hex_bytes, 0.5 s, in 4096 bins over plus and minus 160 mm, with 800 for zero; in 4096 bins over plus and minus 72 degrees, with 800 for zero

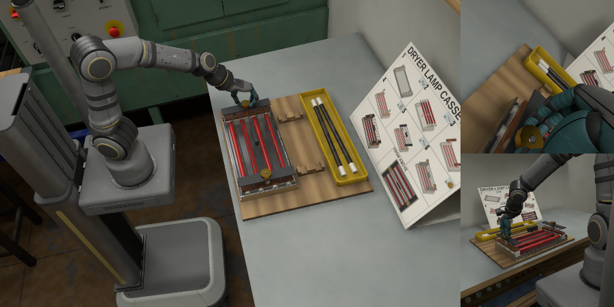R -77 910 931, -2 100 1, 100 2 7, 21, tips 14 24 104, 20 57 106, 5 58 106. Base. Camera 1009, -11 78 62, 99 13 0

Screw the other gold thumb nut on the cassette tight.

7FC80B8177FC808E2AEAD800800800800800800800800800800800800
